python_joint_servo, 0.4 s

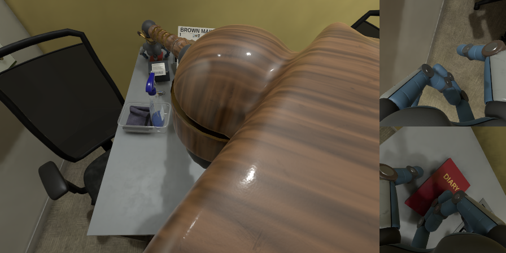R joints 65 72 -73 39 49 -60 125, 718 -964 20, 26 -42 -87, -85 -52 0, 110, tips 0 -65 179, -25 0 113, 0 65 179, 14 0 154. L joints 32 -4 -23 140 4 -104 80, 559 285 19, 53 0 -85, -4 -100 -2, 107, tips 0 52 179, -26 0 113, 0 -74 179, 14 0 154. Torso joints 214. Base. Head -66 54. Camera 65 -70 698, 24 -53 -81, -91 -41 0
right.servo_j([1.136, 1.259, -1.282, 0.672, 0.864, -1.051, 2.187])
right.gripper.move(0.110)
right.move_thumb(0.000, -0.065, 0.179)
right.move_index(-0.025, 0.000, 0.113)
right.move_middle(0.000, 0.065, 0.179)
right.move_ring(0.014, 0.000, 0.154)
left.servo_j([0.560, -0.068, -0.404, 2.435, 0.066, -1.821, 1.400])
left.gripper.move(0.107)
left.move_thumb(0.000, 0.052, 0.179)
left.move_index(-0.026, 0.000, 0.113)
left.move_middle(0.000, -0.074, 0.179)
left.move_ring(0.014, 0.000, 0.154)
torso.move(0.214)
base.move(0.000, 0.000, 0.000)
head.move(-1.148, 0.943)

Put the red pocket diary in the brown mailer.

right.servo_j([1.137, 1.258, -1.282, 0.675, 0.861, -1.050, 2.189])
right.gripper.move(0.097)
right.move_thumb(0.000, -0.058, 0.180)
right.move_index(-0.026, 0.000, 0.114)
right.move_middle(0.000, 0.059, 0.180)
right.move_ring(0.016, 0.000, 0.152)
left.move_index(-0.026, 0.000, 0.114)
left.move_middle(0.000, -0.075, 0.179)
left.move_ring(0.016, 0.000, 0.152)
